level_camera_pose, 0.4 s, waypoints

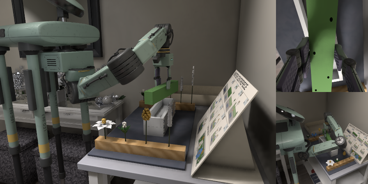R 115 194 989, 1 100 0, 86 0 -52, 39. Base. Camera 383, -1 22 98, 100 3 0
R529548497501600500586500448039 B500500500

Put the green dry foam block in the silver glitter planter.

R526556493500600500595500469036
